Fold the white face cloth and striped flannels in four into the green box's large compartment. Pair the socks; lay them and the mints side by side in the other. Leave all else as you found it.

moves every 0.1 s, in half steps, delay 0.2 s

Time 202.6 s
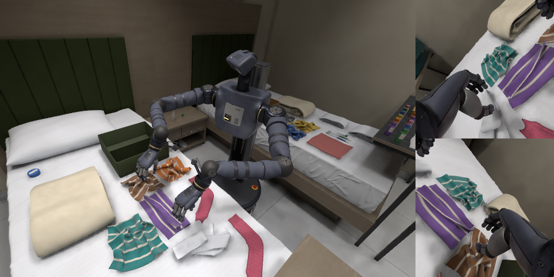C534 R439674427495600503448500415041t515519624i521575625m504575625r488575622l472577609e431626525 L487674378503600495586500551041t515481625i521426625m504425626r488425621l472424609e586630406

R504512488490498503500t500496500i500504500m500504500r500505500l500504500 L527488500501508504500
R509526474479494508500t500487500i500513500m500513500r500513500l500512500 L553478499500516507500
R512532472475494510500t500485500i500514500m500514500r500514500l501511500 L564476497500518507500
R514530471475494510500t500489500 L560478499500520507500
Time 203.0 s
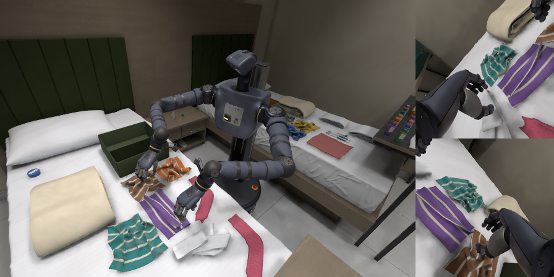C534 R439676425494600498449495414045t515517624i521577625m504577625r487577622l472580609e431627525 L490672378501600495588502548041t515481625i521426625m504425626r488425621l472424609e588630405

R511532470475494510500l500503499 L562478501500520507500
R509534471475492510500 L563478499501520509500
R510534473475492510500 L562476498501518509500
R512532472475494510500 L560478499502518506500
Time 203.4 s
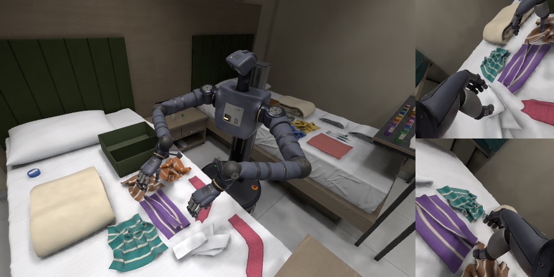C534 R441683417487597479454476415070t515504624i521589625m504589625r487589622l473589609e433635526 L503667378494600495594507534041t515481625i521426625m504425626r488425621l472424609e605629405

R511532470475494510500 L560478499502520506500
R508532473477494509500 L560478499500518507500
R506524484486496505500 L547482501501514504500
R503514493494498502500 L532486500501508502500
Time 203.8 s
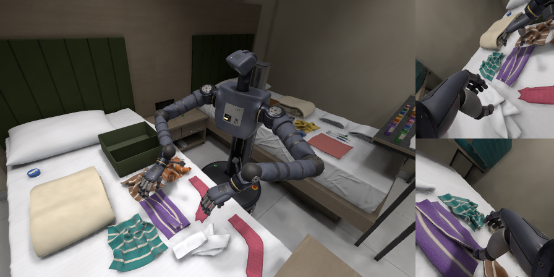C534 R443689411482591464460459418070t515504624i521589625m504589625r487589622l473589609e436644526 L515663378489599496597512522041t515481625i521426625m504425626r488425621l472424609e619628408

R500510497498498501500 L524490500501506502500
R499510498500498500500e500498497 L526492502501506502500
R500510497500498500500e500496497 L527490500
R500510497500498500500 L526490499500504500500
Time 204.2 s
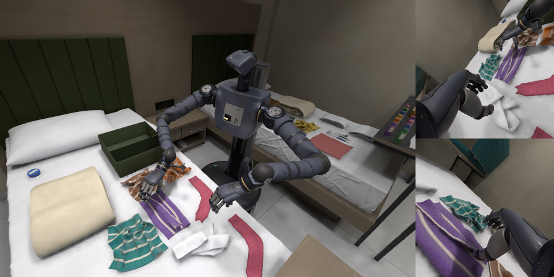C534 R444693409481588457464453419070t515504624i521589625m504589625r487589622l473589609e439649526 L524659378485599497598515514041t515481625i521426625m504425626r488425621l472424609e627627410

R500512497 L524490500500506500500
R499510498500498500500 L524490500501506502500
R500510500 L526490499501506502500
R500510500500498500500 L527490500
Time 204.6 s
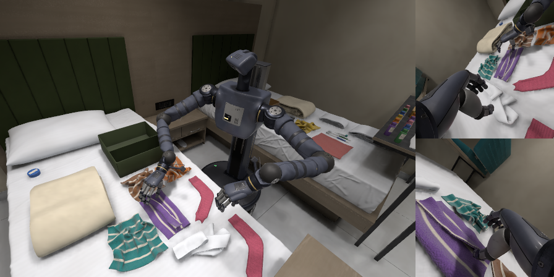C534 R444695408481588457465453419070t515504624i521589625m504589625r487589622l473589609e439649525 L529657378485599498598515510041t515481625i521426625m504425626r488425621l472424609e631626412

R500510497 L526490502498504501500
R500510497500498500500 L526490502500506503500
R500512497500498500500 L524490500501506502500
R500510497500498500500 L524490500500506500500
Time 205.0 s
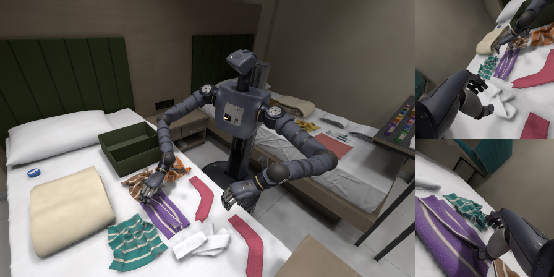C534 R444697407482588457466453418070t515504624i521589625m504589625r487589622l473589609e440650525 L535655378483599498598517507041t515481625i521426625m504425626r488425621l472424609e635625414

L514494500
hold
hold
hold
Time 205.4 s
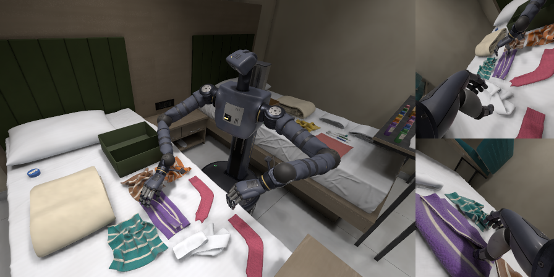C534 R444699407483589457467453418070t515504624i521589625m504589625r487589622l473589609e440651525 L539653378483599499598517503041t515481625i521426625m504425626r488425621l472424609e639624415

R497500492
R491500484500498500500
R491500480
R491500480500498500500
R491500480
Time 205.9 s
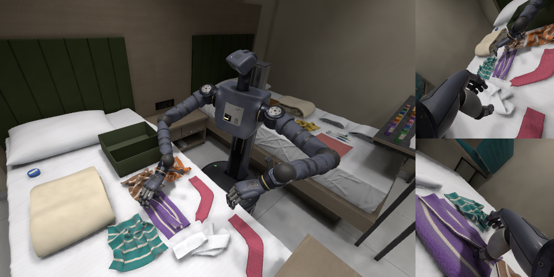C534 R443699406483589457467453418070t515504624i521589625m504589625r487589622l473589609e441651523 L539654378483599499598517503041t515481625i521426625m504425626r488425621l472424609e638624415

R491500480500498500500
R491500480
R491500480500498500500
R491500480
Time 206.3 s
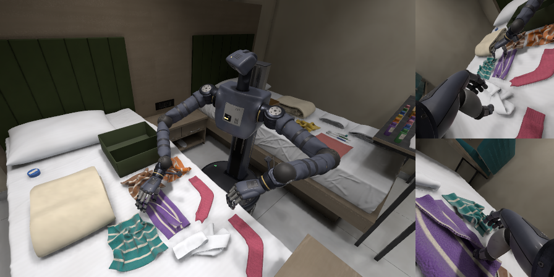C534 R441699401484589457468454417070t515504624i521589625m504589625r487589622l473589609e442650519 L539654378483599499598517503041t515481625i521426625m504425626r488425621l472424609e638624415

R492500481498498501500
R505500482498496501500
R515500482500496500500
R521500481500496500500e508492480
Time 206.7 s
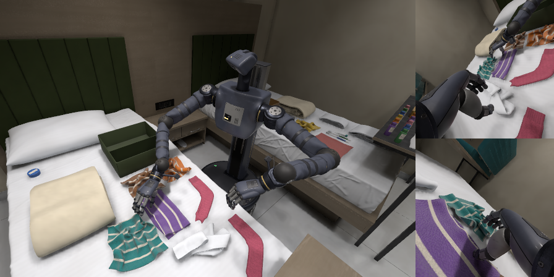C534 R439699396484588456470453417070t515504624i521589625m504589625r487589622l473589609e444649515 L539654378483599499598517503041t515481625i521426625m504425626r488425621l472424609e638624415

R522498479500496500500 Le503494500
R519498482500496500500
R522500482500494500500
R519500482
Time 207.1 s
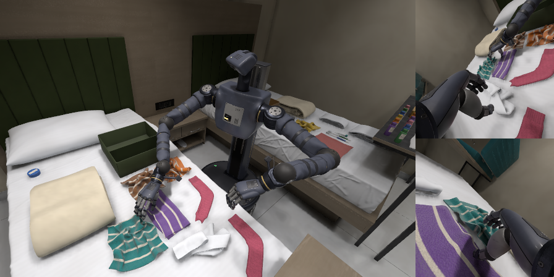C534 R443700392485589456472453416070t515504624i521589625m504589625r487589622l473589609e446648511 L539654378483599499598517503041t515481625i521426625m504425626r488425621l472424609e639623415

R521500481500496500500
R522500482499496498500
R522500482500496500500
R521500481500494500500
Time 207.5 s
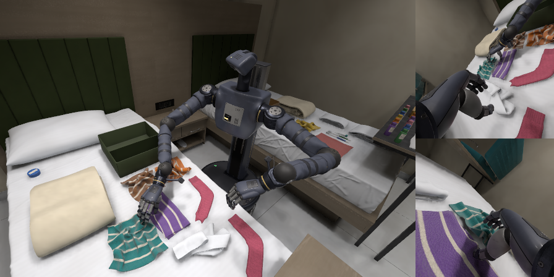C534 R447699388487589455475454415070t515504624i521589625m504589625r487589622l473589609e449647507 L539654378483599499598517503041t515481625i521426625m504425626r488425621l472424609e639623415

R521498481
R522500482500496500500
R520500483
R520500483500496500500
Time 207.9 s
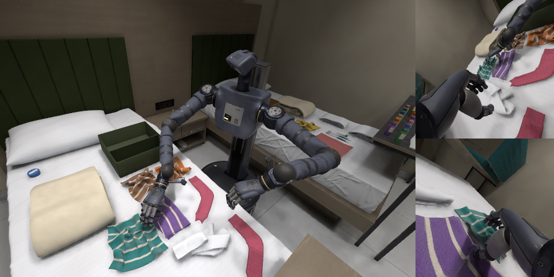C534 R451699384489589455478454414070t515504624i521589625m504589625r487589622l473589609e452647503 L539654378483599499598517503041t515481625i521426625m504425626r488425621l472424609e639623415

R521498481
R521498481500498500500
R522498482500498500500
R522500482498496501500
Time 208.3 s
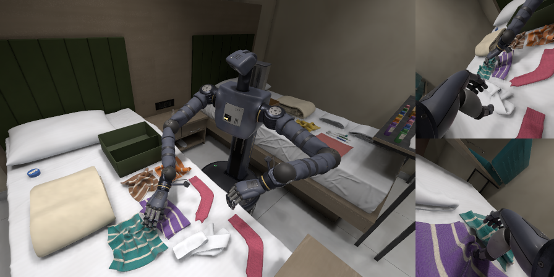C534 R456700381490589455480454414070t515504624i521589625m504589625r487589622l473589609e455647499 L539654378483599499598517503041t515481625i521426625m504425626r488425621l472424609e639623415

R522500482
R520500483500498500500t501501500
R521498481500496500500
R521498481
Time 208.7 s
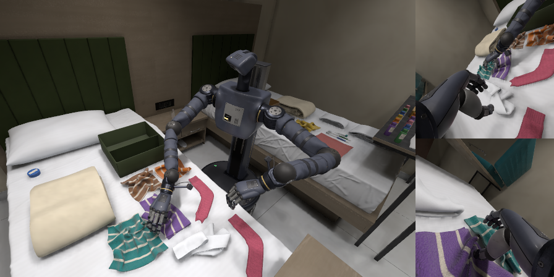C534 R461699376491588454482453413070t515504624i521589625m504589625r487589622l473589609e459647496 L539654378483599499598517503041t515481625i521426625m504425626r488425621l472424609e639623415

R520500483499498498500e521490481
R515500482e522488479
R508498480e525490480
R505500479e530492476
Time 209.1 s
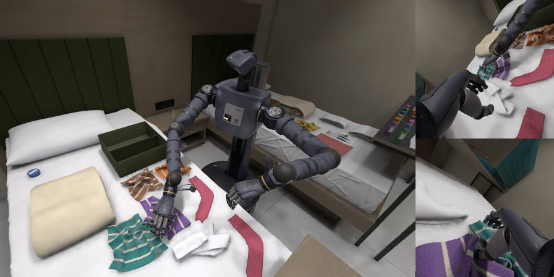C534 R466699372492588454484453413070t515504624i521589625m504589625r487589622l473589609e464645492 L539654378483599499598517503041t515481625i521426625m504425626r488425621l472424609e639623415

R502498479e533492477
R505498479e535494477
R506496481501500502500
R505484489503498500500
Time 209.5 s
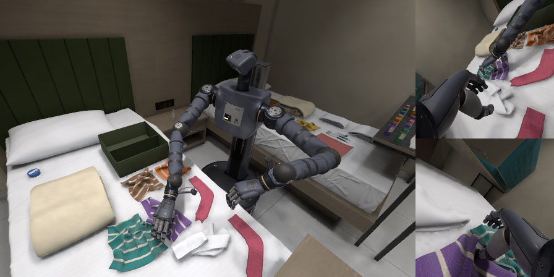C534 R467699367492588454484453413070t515504624i521589625m504589625r487589622l473589609e470643487 L539654378483599499598517503041t515481625i521426625m504425626r488425621l472424609e639623415

R502472499504498499500
R500470507506498498500e471480508
R503470508506496498500t499500500e474486508
R505470507507496500500e479486508
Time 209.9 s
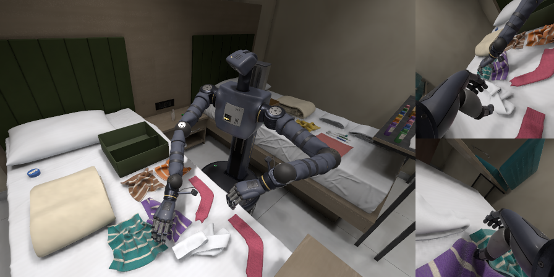C534 R468696365493589456485455412070t515505624i521589625m504589625r487589622l473589609e473639484 L539654377483599499598517503041t515481625i521426625m504425626r488425621l472424609e639623415

R504470509507496500500
R498474528509494499500
R493482549512490499500
R489484561514488500500
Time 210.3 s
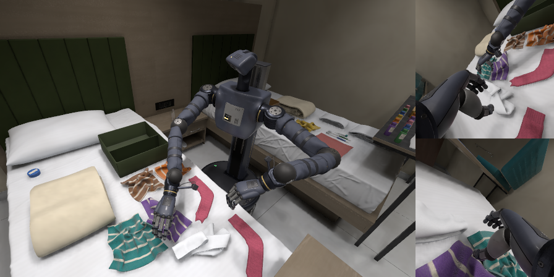C534 R469690367494591460487460409070t515505624i521589625m504589625r487589622l473589609e467636486 L539654378483599499598517503041t515481625i521426625m504425626r488425621l472424609e639623415

R491486563516488498500
R492486562516488498500
R492486562516486498500e452462536
R489486561516486498500e459460532
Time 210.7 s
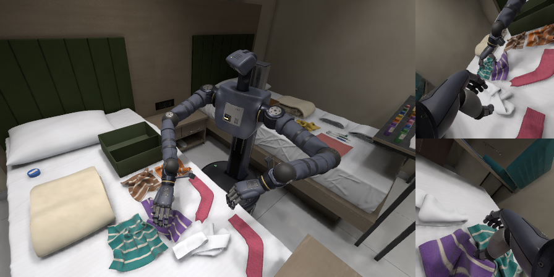C534 R467686379497595469494468405070t515505624i521589625m504589625r487589622l473589609e454630494 L539654378483599499598517503041t515481625i521426625m504425626r488425621l472424609e639623415

R489486561516488498500
R491486560516488498500
R492488557514488500500
R495492535510492500500
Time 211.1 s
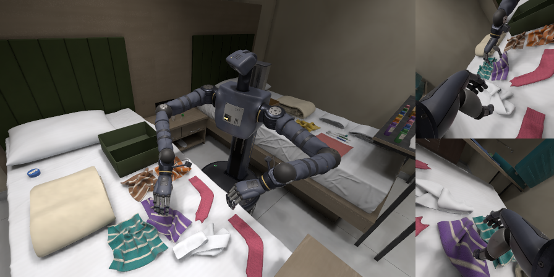C534 R465683392501598479503479402070t515505624i521589625m504589625r487589622l473589609e444623502 L539653378483599499598517503041t515481625i521426625m504425626r488425621l472424609e639623415

R498496511504498499500
hold
R500500500
hold
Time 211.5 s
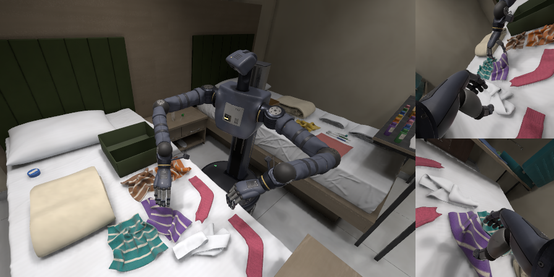C534 R464681401502599486509486401070t515505624i521589625m504589625r487589622l473589609e440620506 L539654378483599499598517503041t515481625i521426625m504425626r488425621l472424609e639623415

R497500502500502500500t500504500i500495500m500496500r500496500l500498500 L496500501
R485496510502512499500t500512500i500487500m500488500r500488500l500490500 L476512500
R473494521503522500500m500488500 L453526499501502502500
R467492526504526499500t500511500i500488500m500488500r500488500 L441532500501504502500
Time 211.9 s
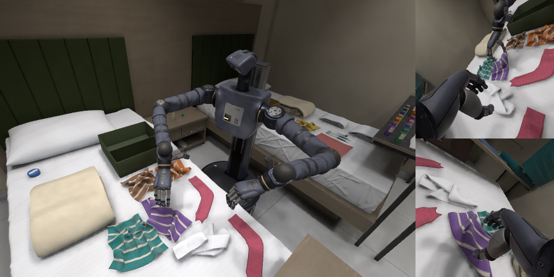C534 R464681401502599486508486401068t515505624i521588625m504589625r487589622l473588610e440620506 L539654378483599499598517503041t515481625i521426625m504425626r488425621l472424609e638623415

R465494527504526499500t500510500i500488500m500488500r500488500l499493499 L440530501
R468492527504526499500t500510500i500489500m500488500r500488500l500489500 L441530500500502503500
R468492527504526499500t500510500i500495500m500495500r500494500l500490500e488488518 L441530500500502503500
R468492525504526499500t500503500i500497500m500496500r500496500l500495500e490488517 L441530500498504501500
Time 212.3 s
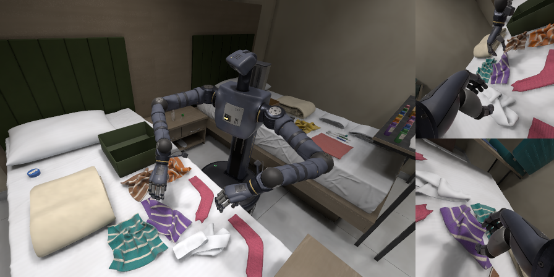C534 R458680406500599489490489401039t515519625i521572625m504573625r487573622l473577609e437618511 L527660378482598500598518502041t515481625i521426625m504425626r488425621l472424609e629627411

R467492526504528499500t500504500l500498500e492488516 L441530500498504501500e450514489
R468492527504528499500t501507498i500495499m500497499 L441530500500502503500
R468492527504526499500t500502500i500499500m500499500 L441530500500502503500
R468494527504526499500 L441532500
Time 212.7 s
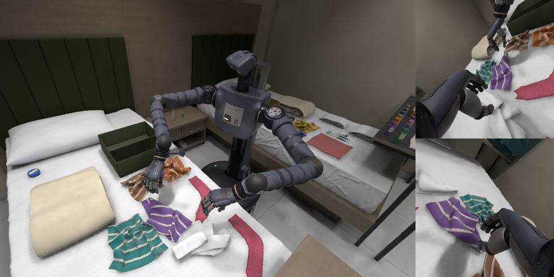C534 R451678412499600492470492405024t515527625i521565625m504565625r487566622l472568609e435616515 L514666377481598500598519499041t515481625i521426625m504425626r488425621l472424609e618631408

R468492525504524499500 L441530500498502501500
R475496517504518499500 L447532501498504501500
R485502510504512499500 L450532501
R490504507502510499500 L451532503500502500500
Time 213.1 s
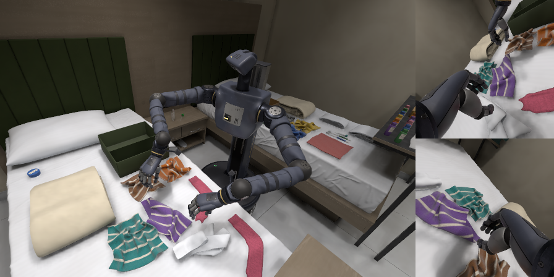C534 R444677418498600495452495412021t515529624i521564625m504565625r487565622l472567609e433614518 L501673377480598501598520497041t515481625i521426625m504425626r488425621l472424609e606635407

R489506508502510499500 L451530503500502500500
R486504508503510498500 L451530503498502501500
R487504506503508498500 L451530500498504501500
R489504505503508500500 L451532500
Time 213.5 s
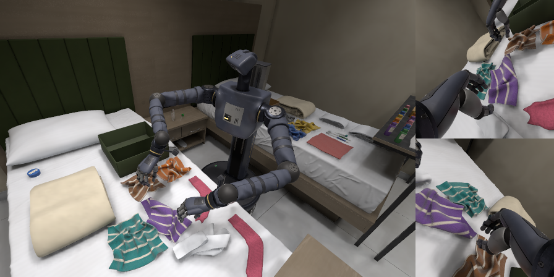C534 R440677420499600497444497417021t515529625i521564625m504565625r487565622l472567609e433615519 L490680378480598501598520495041t515481625i521426625m504425626r488425621l472424609e595639407

R487506506503510500500 L451532503500502500500
R489504508502510499500e500494500 L451532503500502500500
R489504508502508499500 L455530502e446504514
R493502505502504499500 L471526501498502501500
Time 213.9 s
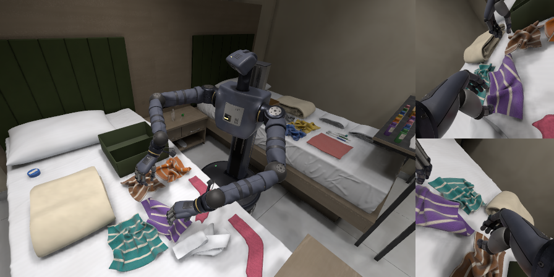C534 R438678421499600499440499420021t515529625i521564625m504565625r487565622l472567609e433615519 L481686378480598502598520493041t515481625i521426625m504425626r488425621l472424609e582642410

L490522500
R500500500 L500524500
R500498500 L500524500
L500524500
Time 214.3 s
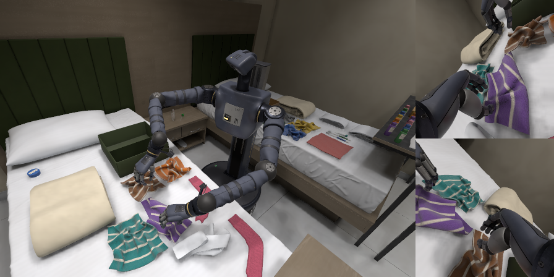C534 R436679422500600500436500423021t515529625i521564625m504564625r487565622l472567609e433614519 L473693378480598502598520491041t515481625i521426625m504425626r488425621l472424609e574643412

L499524498
L499524498
L500522500
L500514500
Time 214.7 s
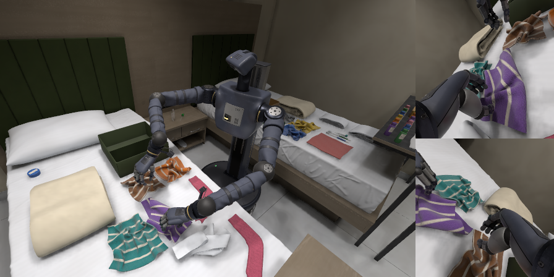C534 R436679422500600500436500423021t515529625i521564625m504564625r487565622l472567609e433614519 L473698378480598502597521491041t515481625i521426625m504425626r488425621l472424609e572646414

hold
hold
hold
hold
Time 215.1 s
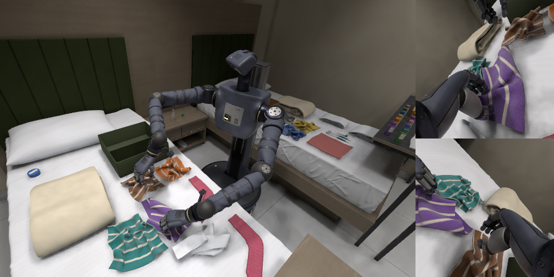C534 R436679422500600500436500423021t515529625i521564625m504564625r487565622l472567609e433614519 L473702378479598501597521491041t515481625i521426625m504425626r488425621l472424609e571647415

Lt500495500i500503501m500505500r500504500l501505500
Lt500494500m500506500
Li500504500m500506500r500504500l500505500
Lt500495500i500506500m500506500r500504500l500505500
Lt500496500i500506500m500506500r500504500l500505500
Lt500496500i500505500m500506500r500504500l500505500
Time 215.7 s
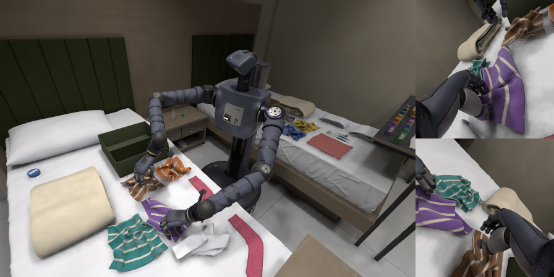C534 R436679422500600500436500423021t515529625i521564625m504565625r487565622l472567609e433614519 L473702378479598501597521491030t515476625i521429626m504431626r488430621l472429609e571647415

Lt500495500i500506500m500506500r500504500l500505500
Lt500495500i500506500m500506500r500504500l500505500
Lt500495500i500506500m500506500r500504500l500505500
Lt500495500i500506500m500506500r500504500l500505500
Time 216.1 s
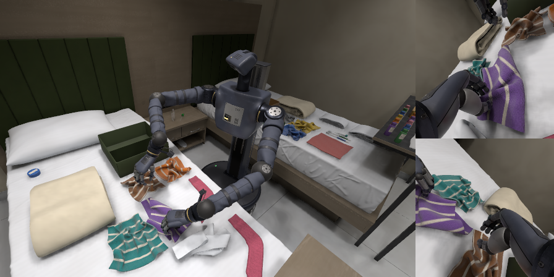C534 R436679422500600500436500423021t515529625i521564625m504565625r487565622l472567609e433614519 L473702378479598501597521491020t515471625i521435626m504438626r488434621l472435609e571647415

Lt500495500i500506500m500506500r500504500l500505500
Lt500495500i500507500m500506500r500504500l500505500
Lt500494499i500507499m500507499r500504500l500505500
Lt500493500i500508499m500507499r500504500l500505500
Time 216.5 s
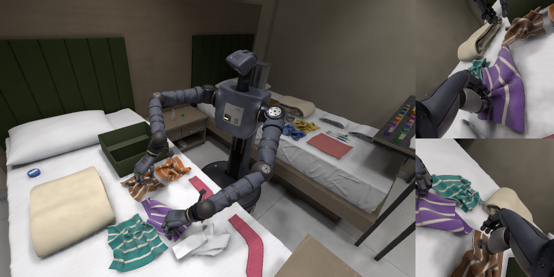C534 R436679422500600500436500423021t515529625i521564625m504564625r487565622l472567609e433614519 L473702378479598501597521491007t515466625i521442626m504445626r488439621l472441609e571647415

Lt500492499i500507498r500504500l500505500
Lt501481493i499510496m501507496r500510500l500505500
Lt504465484i498519492m502512494
Lt506454474i497526488m502515492
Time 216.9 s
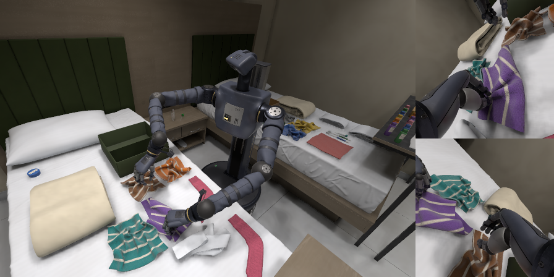C534 R436679422500600500436500423021t515529625i521564625m504564625r487565622l472567609e433614519 L473702378479598501597521491001t515465626i521448626m503450627r488444621l472447609e571647415

Lm501515492
hold
hold
Li497525487
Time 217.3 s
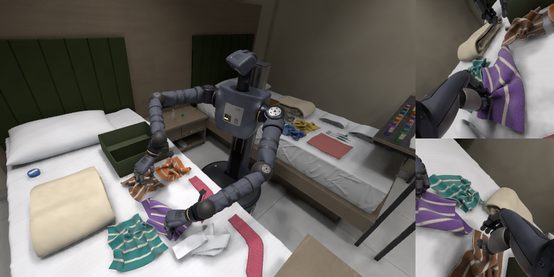C534 R436679422500600500436500423021t515529625i521564625m504564625r487565622l472567609e433614519 L473702378479598501597521491000t515464626i522450626m503451626r488453621l472451609e571647415

hold
hold
Li497525487
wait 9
L502488503500496497500
L505478507500492497500
L506474505500492497500
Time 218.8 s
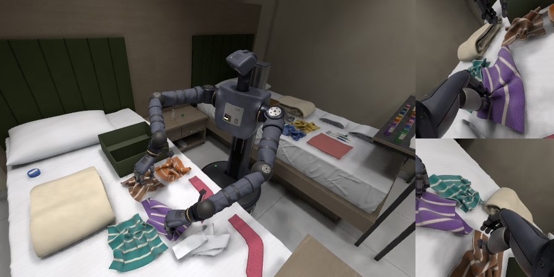C534 R436679422500600500436500423021t515529625i521564625m504564625r487565622l472567609e433614519 L473702378480598502598520492000t515463625i521449626m503452626r488453621l472451609e571647415

L506476508500494497500
L505476507500492497500
L507476507499492496500e522480487
L515478514499488496500e530478484
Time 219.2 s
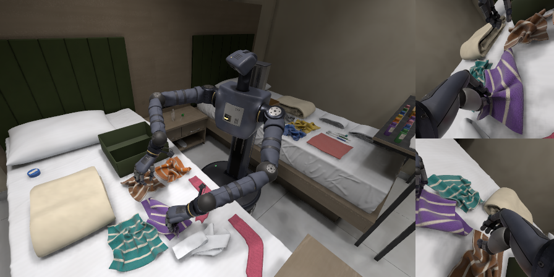C534 R436679422500600500436500423021t515529625i521564625m504565625r487565622l472567609e433614519 L474697380482598501598518497000t515463625i521449626m503452626r488453621l472451609e576645413

L521482522501484494500e540480484
L523484525501484494500
L523486525501484494500
L523484525501482494500
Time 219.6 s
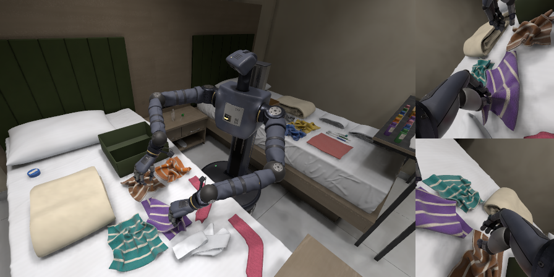C534 R436679422500600500436500423021t515529625i521564625m504564625r487565622l472567609e433614519 L477692383485599499599515507000t515463625i521450626m503452626r488453621l472451609e582641409

L523486525501482494500
L525486524501484494500
L525488524501484494500
L521496527503484493500
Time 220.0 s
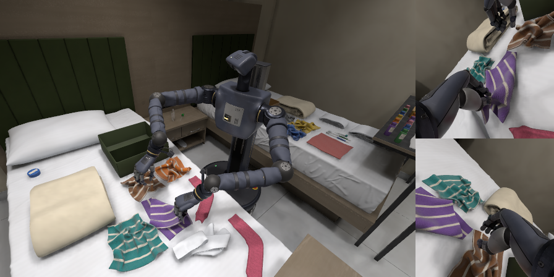C534 R436679422500600500436500423021t515529625i521564625m504565625r487565622l472567609e433614519 L483689389490599497597511520000t515463625i522450626m503452626r488453621l472451609e589638407

L521508529503488493500
L522514531503490493500
L524516530503488493500
L522514531503488493500
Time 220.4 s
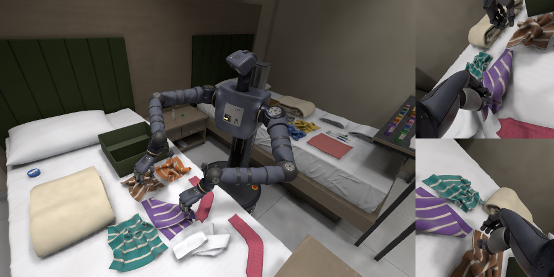C534 R436679422500600500436500423021t515529625i521564625m504564625r487565622l472567609e433614519 L488689395494600498595506530000t515463625i522450626m503452626r488453621l472451609e594637407

L522514531504488495500
L522514531502490496500
L520514528501490494500e508502501
L513508518
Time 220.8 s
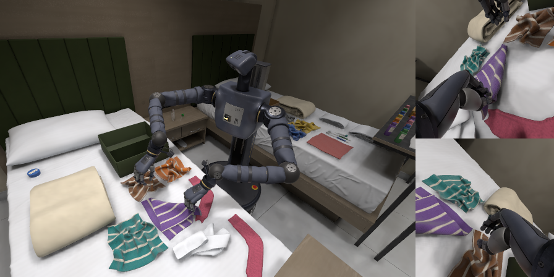C534 R436679422500600500436500423021t515529625i521564625m504565625r487565622l472567609e433614519 L493692401498600499592502539000t514463625i522450626m503452626r488453621l472451609e597639407

hold
hold
hold
R496494505 L496484505502496499500
R491490511 L493470510500494500500
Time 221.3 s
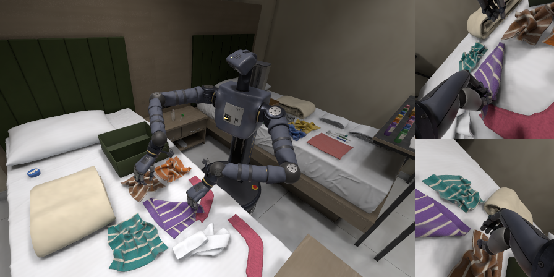C534 R436679422500600500436500423021t515529625i521564625m504565625r487565622l472567609e433614519 L495694404500600500591500542000t514463625i522450626m503452626r488453621l472451609e598640407

R489488515 L489464512500494500500
R488488514 L491466511500494500500
R489488512 L491466511500494500500
R489488512 L490466510500494500500
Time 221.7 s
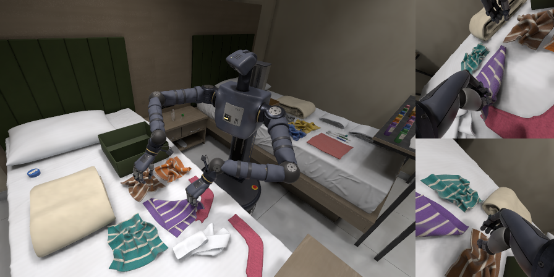C534 R435677424500600500436500423021t515529625i521564625m504564625r487565622l472567609e432613521 L494689406500600500589500545000t514463625i522450626m503452626r488453621l472451609e596638407

R488488514 L490464510500496500500
R488488514 L491464511500496500500
R490488517 L490466514500494500500
R492488520 L490468517500494500500
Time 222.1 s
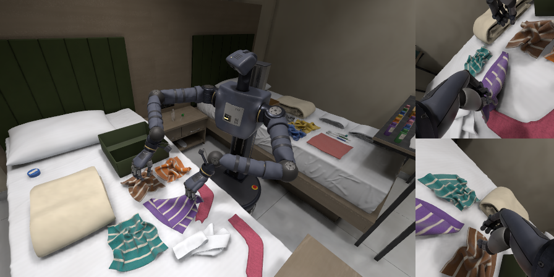C534 R432675427500600500436500423021t515529625i521564625m504564625r487565622l472567609e430612524 L492681408500600500587500549000t514463625i522450626m503452626r488453621l472451609e593636406

R491488521 L488468518499494498500e476482497
R489488522 L488468518500494500500e476480497
R491488521 L489468520502494499500
R489488520 L490468517502494499500
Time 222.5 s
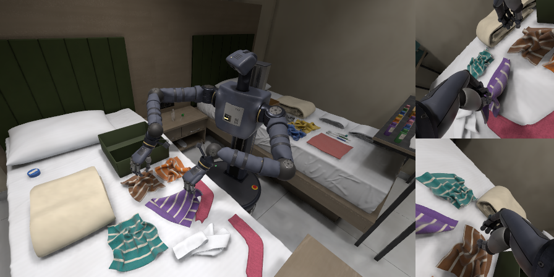C534 R430673431500600500436500423021t515529625i521564625m504564625r487565622l472567609e429611529 L490675411500600500585500552000t514463625i522450626m503452626r488453621l472451609e589633406

R489488520 L490468517500494500500
R489490520 L490472517
R495494513 L498494518500498500500
L507520520
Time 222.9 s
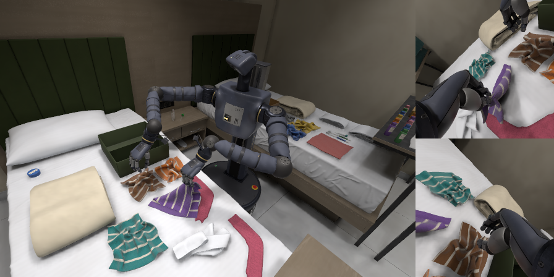C534 R428670435500600500436500423021t515529625i521564625m504564625r487565622l472567609e427610534 L487668415500600500583500556000t514463625i522450626m503452626r488453621l472451609e585630406

L511532519
L510532517
L509532520
L509532520
